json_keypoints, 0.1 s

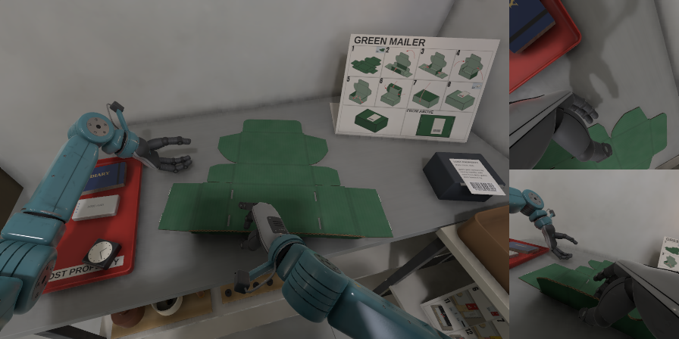R 404 25 878, 26 49 -83, 96 -4 27, 42, tips 15 22 124, 21 102 125, 4 57 126. L 633 190 891, 38 -91 -18, 2 -18 98, 51, tips 15 -14 125, 21 -80 126, 5 -80 125. Base. Head 0 48. Camera 152 0 1349, 67 0 -74, 0 -100 0
{"right": {"points": [372.9, -33.6, 977.7, 373.8, 26.1, 869.0, 433.5, 23.9, 886.1], "thumb": [15.2, 22.5, 124.4], "index": [20.7, 102.1, 125.4], "middle": [4.0, 57.1, 125.8]}, "left": {"points": [586.8, 298.8, 912.4, 633.4, 183.5, 926.1, 632.1, 196.5, 856.4], "thumb": [15.2, -13.9, 124.5], "index": [21.0, -79.6, 125.5], "middle": [4.5, -79.9, 125.2]}, "base": [0.0, 0.0, 0.000], "head": [0.002, 0.836]}

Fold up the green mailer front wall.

{"right": {"points": [373.0, -33.7, 977.6, 376.3, 26.0, 869.7, 431.0, 23.9, 885.3], "thumb": [15.2, 25.5, 124.4], "index": [20.7, 104.1, 125.2], "middle": [3.9, 51.0, 125.2]}, "left": {"points": [583.9, 297.1, 910.8, 637.8, 185.0, 924.9, 632.7, 196.3, 854.8], "thumb": [15.2, -13.5, 123.7], "index": [20.9, -79.8, 125.5], "middle": [4.5, -80.5, 125.1]}}
